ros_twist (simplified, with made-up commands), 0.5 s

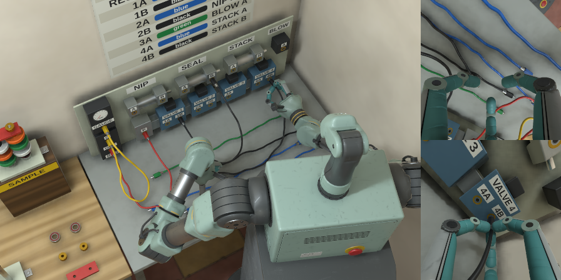R 690 -30 71, 93 36 -6, 35 -83 42, 5, tips 0 -10 132, 10 5 133, -10 6 133. L 339 266 74, 13 -3 -99, -99 6 -13, 41, tips 0 29 132, 25 -14 133, -25 -14 133. Base. Camera -505 324 1761, 51 -5 -86, -11 -99 -1

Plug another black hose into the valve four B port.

right_twist: {linear: {x: 0.032, y: 0.012, z: 0.009}, angular: {x: 0.01, y: 0.01, z: 0.00}}
right_gripper: {position: 0.006}
right_thumb: {thumb_x: 0.000, thumb_y: 0.000, thumb_z: 0.000}
right_index: {index_x: 0.000, index_y: 0.000, index_z: 0.000}
right_middle: {middle_x: 0.000, middle_y: 0.000, middle_z: 0.000}
left_twist: {linear: {x: -0.001, y: -0.001, z: 0.001}, angular: {x: 0.00, y: 0.00, z: 0.00}}
left_gripper: {position: 0.041}
left_thumb: {thumb_x: 0.000, thumb_y: 0.000, thumb_z: 0.000}
left_index: {index_x: 0.000, index_y: 0.000, index_z: 0.000}
left_middle: {middle_x: 0.000, middle_y: 0.000, middle_z: 0.000}
cmd_vel: {linear: {x: 0.000, y: 0.000}, angular: {z: -0.002}}
